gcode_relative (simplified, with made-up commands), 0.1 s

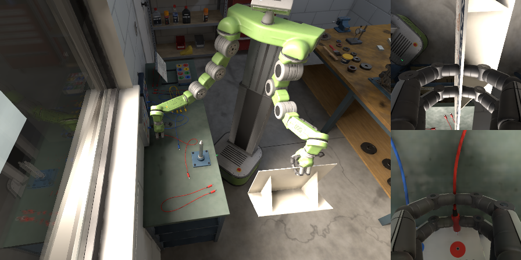R 590 -351 44, 4 -3 -100, 67 74 0, 0, tips 19 -6 130, 18 5 130, -18 10 129, -18 -11 128. L 366 493 240, 0 1 -100, 70 72 1, 0, tips 18 13 129, 18 -2 128, -18 -2 129, -18 13 129. Base. Camera 1126 437 1250, -48 -41 -78, -64 77 -1

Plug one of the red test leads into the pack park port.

T1 G91 G1 X1.5 Y-1.0 Z0.1 A0.0 B0.0 C-0.3 S0.0
